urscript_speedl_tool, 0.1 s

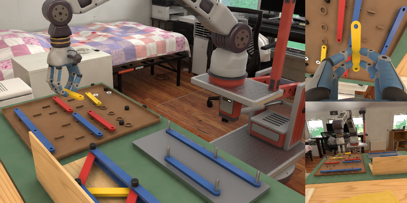R -283 390 938, 0 100 0, -62 0 -79, 15, tips 18 -15 147, 18 16 146, -18 15 146, -18 -16 146. Base. Camera 508, 0 42 91, 100 -1 0

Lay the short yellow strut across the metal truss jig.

speedl(in_tool([0.231, 0.018, -0.002, 0.01, 0.01, -0.36]), a=5)
rq_move(254)
set_thumb([0.000, 0.000, 0.000])
set_index([0.000, 0.000, 0.000])
set_middle([0.000, 0.000, 0.000])
set_ring([0.000, 0.000, 0.000])
set_base([0.000, 0.000, 0.00])
